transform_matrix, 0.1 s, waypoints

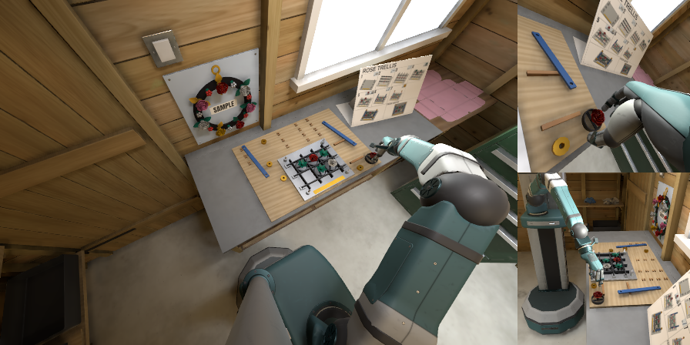R 665 378 899, 1 0 -100, 86 52 0, 32, tips 15 15 124, 15 79 125, 6 44 74. Base. Head 63 63. Camera -33 229 1585, 21 41 -89, 89 -45 0
matrix: -0.517 0.856 0.005 0.665 0.856 0.517 -0.004 0.378 -0.006 0.003 -1.000 0.899; gripper: 0.032; thumb: 0.015 0.015 0.124; index: 0.015 0.079 0.125; middle: 0.006 0.044 0.074
base: 0.000 0.000 0.000
head: 1.099 1.098

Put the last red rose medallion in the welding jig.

matrix: -0.517 0.856 0.003 0.666 0.856 0.517 -0.004 0.378 -0.005 0.001 -1.000 0.898; thumb: 0.015 0.014 0.124
base: 0.036 0.000 0.008
head: 1.089 1.097
